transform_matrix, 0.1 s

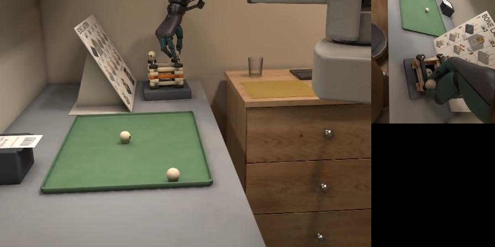R 689 -359 137, -7 -22 -97, 29 93 -23, 18, tips 13 29 122, 24 61 123, 5 61 122, -8 29 69, -16 30 60. Base. Camera -7 1170 431, 38 -87 -31, -92 -39 -2
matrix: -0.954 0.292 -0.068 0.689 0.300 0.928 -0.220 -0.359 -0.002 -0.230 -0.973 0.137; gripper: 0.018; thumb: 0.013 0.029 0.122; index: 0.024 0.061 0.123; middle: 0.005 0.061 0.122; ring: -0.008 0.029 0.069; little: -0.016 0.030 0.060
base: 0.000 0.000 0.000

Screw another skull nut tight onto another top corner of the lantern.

matrix: -0.695 0.702 -0.156 0.689 0.719 0.676 -0.160 -0.360 -0.007 -0.223 -0.975 0.138; gripper: 0.003; thumb: 0.019 0.060 0.108; index: 0.021 0.046 0.118; middle: 0.005 0.047 0.116; ring: -0.008 0.028 0.066; little: -0.016 0.030 0.059
